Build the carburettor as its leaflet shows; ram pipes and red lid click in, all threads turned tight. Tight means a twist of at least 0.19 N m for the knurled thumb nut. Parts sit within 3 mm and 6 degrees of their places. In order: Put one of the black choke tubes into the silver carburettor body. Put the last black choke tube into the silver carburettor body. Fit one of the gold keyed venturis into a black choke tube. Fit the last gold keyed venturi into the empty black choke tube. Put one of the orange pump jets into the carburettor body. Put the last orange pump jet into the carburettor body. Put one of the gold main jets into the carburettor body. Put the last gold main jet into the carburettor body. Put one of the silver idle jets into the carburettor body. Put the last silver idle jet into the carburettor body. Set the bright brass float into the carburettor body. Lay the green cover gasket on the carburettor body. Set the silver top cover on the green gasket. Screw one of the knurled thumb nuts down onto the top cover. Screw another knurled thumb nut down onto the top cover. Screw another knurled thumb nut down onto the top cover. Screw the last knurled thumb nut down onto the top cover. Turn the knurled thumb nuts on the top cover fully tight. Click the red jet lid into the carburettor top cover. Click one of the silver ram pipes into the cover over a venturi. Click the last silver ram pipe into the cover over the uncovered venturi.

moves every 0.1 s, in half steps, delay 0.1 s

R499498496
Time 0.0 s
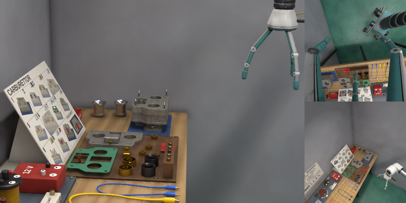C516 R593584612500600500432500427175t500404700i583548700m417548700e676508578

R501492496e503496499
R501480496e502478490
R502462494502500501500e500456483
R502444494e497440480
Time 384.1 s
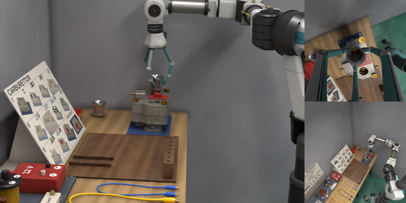C516 R507619736505600508556504417038t500476698i522514699m477514699e593547732

R498504499496500499500
R499508497
R499514497
R501516496
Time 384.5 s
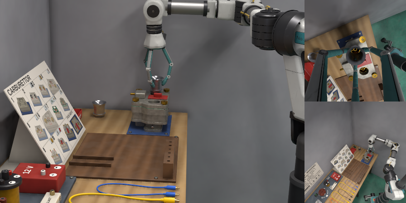C516 R507621736506600507556502417038t500476698i522514699m477514699e593547732

R501512496
Ri457476479
hold
hold
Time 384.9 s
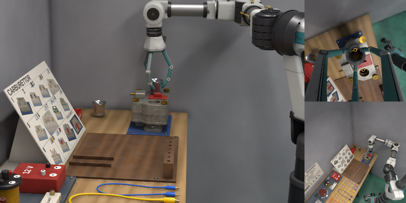C516 R507623736506600507556502417034t500478698i520512699m479513698e593547732

R501496498
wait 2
R501504498t500534487i453474475m545474476
R501510498t500535487i452474474m547473475
R501516498e496514501
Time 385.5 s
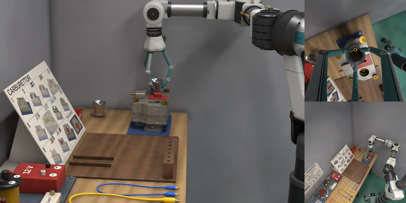C516 R507623736506600506556502417036t500477698i521512699m478513698e593547732

R501516498
R501520498
R501526498
R501532498t500538485i451473475m546472477
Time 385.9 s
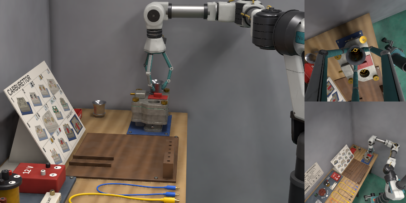C516 R507625735505600507556503417037t500476698i523512699m479514698e593549732

R500536500
hold
hold
hold
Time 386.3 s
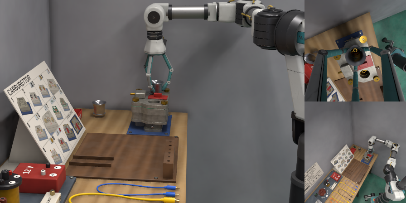C516 R507626735505600507556503417037t500476698i524512699m480514698e592549732

R502516501
R502508501
R500500500
R500494500
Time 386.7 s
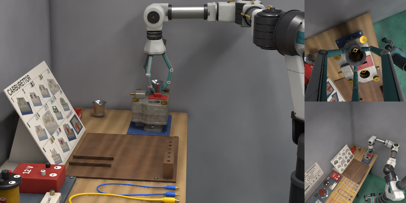C516 R507626735505600506556502417037t500476698i523512699m479514698e592549732

R500492500
hold
hold
hold
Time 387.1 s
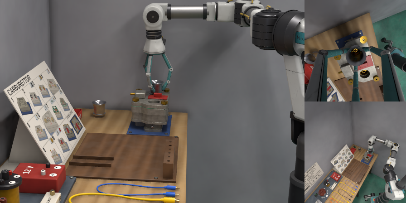C516 R507625736506600506556502417037t500477698i523513699m479515698e592548732

Rt500519494i473485490m524484491
Rt500501500i500500501m500500501
Rt500499500i501500500m499500500
R503494499t500499500i501501500m499500500
Rt500498499i501500499m499500499
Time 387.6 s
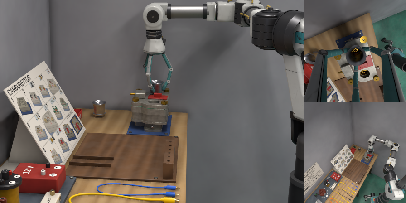C516 R506625736505600506556502417042t500475698i525514700m477516699e593548732

Rt500498500i501501500m499500500
Rt500491501i507504500m493503500
Rt500487501i509506500m487505500
Rt500489501m490504501
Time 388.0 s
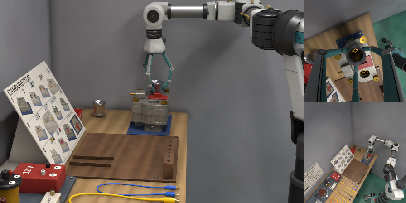C516 R507625736505600507556502417053t500468699i529517700m472518699e593548732

Rm495501500
hold
Rm501499500
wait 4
R501478496
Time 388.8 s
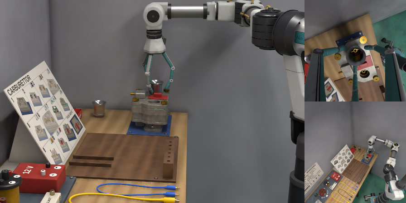C516 R507625736505600507556502417067t500460699i535520700m465520699e593548732

R499458496t500498500i501500500m499501500e494500500
R499436497e494498500
R492430499499502502500t500499500
R475446504499504502500
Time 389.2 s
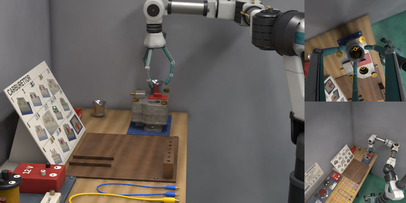C516 R506616736505600506556503417069t500459699i535520700m464521699e593547732

R452470508499506502500
R422494514499510502500
R399508520499512502500
R385522524501514503500
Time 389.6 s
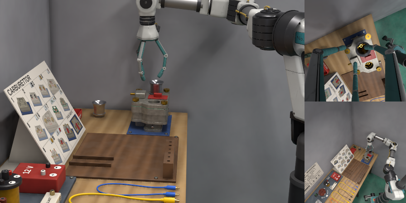C516 R495613738504600505551502414069t500459699i535520700m464521699e581546731

R381534522501514504500
R384548521501514504500
R389556523501514504500
R391560524501514504500
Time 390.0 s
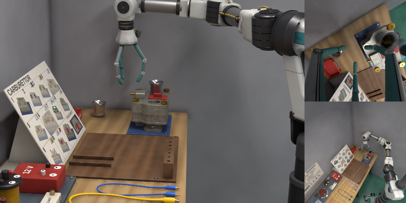C516 R474621743504600504544502410069t500459699i535520700m464521699e561548727

R394560523502514507500
R399556520502512507500
R408552518502510505500
R433548514501508504500
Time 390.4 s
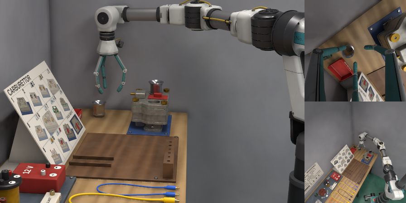C516 R455632747502600503537502407069t500459699i535520700m464521699e540552717

R461542507
R486526503
hold
hold
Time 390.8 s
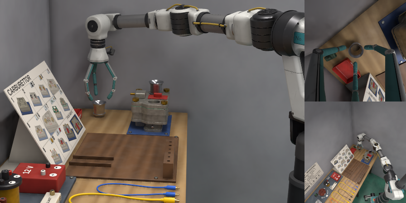C516 R449638749501600503535503406069t500459699i535520700m464521699e532554711

hold
hold
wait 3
R508510495
R511522493
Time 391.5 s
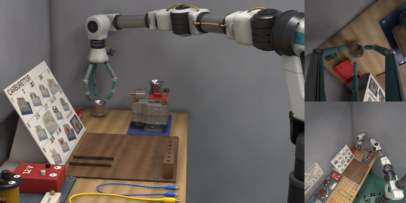C516 R449638748500600504535503406069t500459699i535520700m464521699e533554712

R511536493
R508542495
R506542496
R506536496t500503500i497499500m502498500
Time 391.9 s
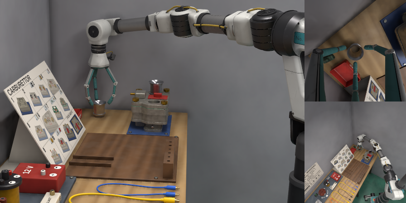C516 R449645748500600504535503406069t500459699i535520700m464521699e532556711

R506522496t500505500i495498500m504497500
R506510496t500505500i495497500
Rt500505500i495497500m504498500
Rt500505500i495497500m504498500
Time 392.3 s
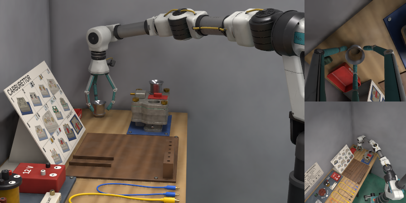C516 R449650748500600504535503406060t500464699i531518700m468518699e532558711

Rt500505500i495497500m504498500
Rt500505500i495497500m504498500
Rt500505500i495497500m504498500
Rt500505500i495497500m504498500
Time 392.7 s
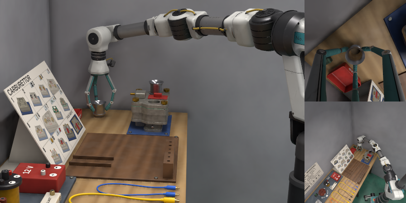C516 R449650748500600504535503406047t500470699i525514700m473516700e532558711

Rt500505500i495497500m504497500
Rt500501500i498499499m501500500
Rt500513496i483490494m516491495
Rt500525491i468481486m532482487
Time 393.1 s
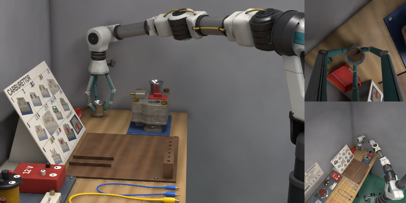C516 R449650748500600504535503406043t500473700i523514700m474515700e532558711

Rt500535487i457475479m544475480
Rt500533488i458475479m543474480
Rt500531488
R508494495
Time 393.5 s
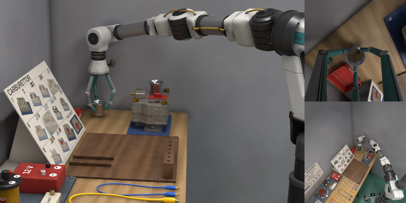C516 R449650748500600504535503406038t500476698i521512699m476516699e532558711

R510494495t500531489m542472480
R510494495
hold
R508494496
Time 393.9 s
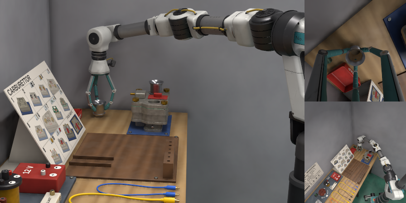C516 R450650748500600504535503406038t500476698i520512699m476516699e533557711

hold
Ri458477480m542472479
R506494496
R506488496
R508478495
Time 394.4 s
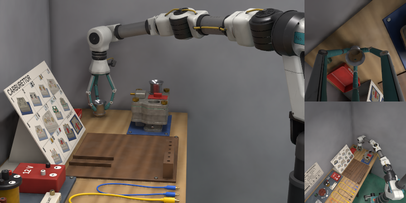C516 R450650748500600504535503406038t500476698i520513699m475515699e533557712

R517458487
R532438478500502500500
R552420462
R569408451
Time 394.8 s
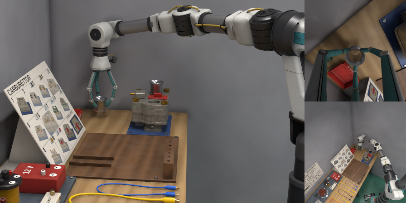C516 R453643746500600504534503406038t500476698i520513699m475515699e541552717

R580402444500502500500e588478549
R581400442e586484540
R581400442e576494532
R578404443
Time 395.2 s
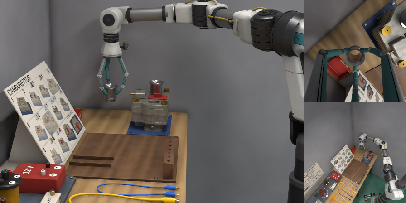C516 R466626736499600505533505406038t500476698i520513699m475515699e558548726

R573422446499502497500
R569442451
R574466444
R587482438498502499500
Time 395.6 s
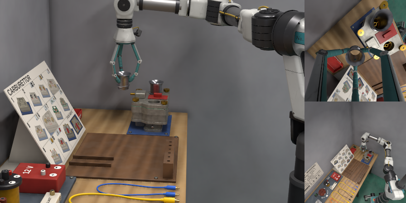C516 R478613727500600505532505406038t500476698i520513699m475515699e570546729

R599492428498502499500e578496514
R607498424e577504511
R600508424
R588518434499502497500t500530490i459477480
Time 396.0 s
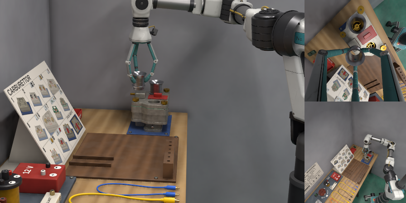C516 R495612715500600505531505405038t500476698i520513699m475515699e584546731

R562532452
R538534471
R517526487
R506512496498500499500
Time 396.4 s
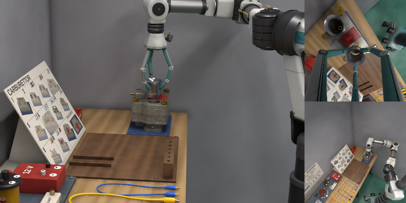C516 R506618707500600505531504405038t500476698i520513699m475515699e591545732

hold
hold
hold
hold
